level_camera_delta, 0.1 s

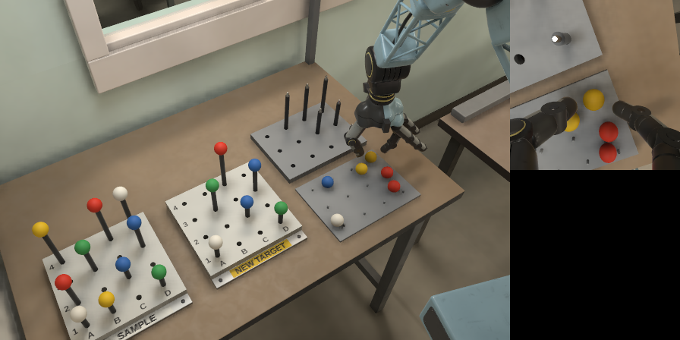R 301 906 842, 6 100 -1, 99 -6 12, 44, tips 0 -35 176, 30 124 157, 0 33 178, -30 122 159. Base. Camera 1762, -1 76 65, 100 2 0

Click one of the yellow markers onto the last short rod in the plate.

R500518500501499500500t500500500i500499501m500499500r500503497 B500500500
